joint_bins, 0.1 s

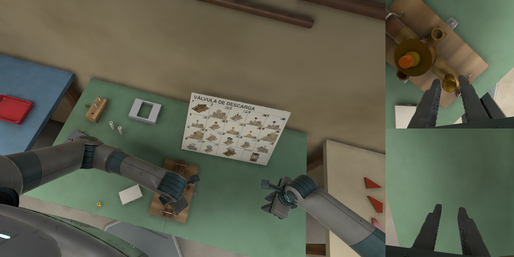R joints 85 72 -121 118 69 -60 -30, 427 -435 148, 0 0 -100, 99 -12 0, 31. L joints 34 5 -83 114 37 -109 64, 304 -87 95, -1 0 -100, -52 -86 1, 34. Torso joints 926. Base. Camera 165 -131 1037, 45 8 -89, 36 -93 10

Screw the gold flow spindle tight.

128 128 128 128 128 128 128 61 124 127 132 128 124 125 139 67 128 128 128 128
